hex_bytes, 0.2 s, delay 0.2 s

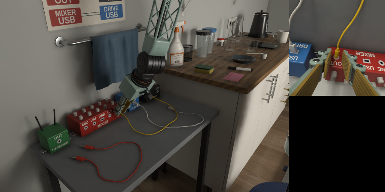R -129 520 942, -44 81 40, -67 0 -74, 29. Camera 584, -1 43 90, 100 3 0

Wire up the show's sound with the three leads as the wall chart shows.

82B7156F481981981DD51
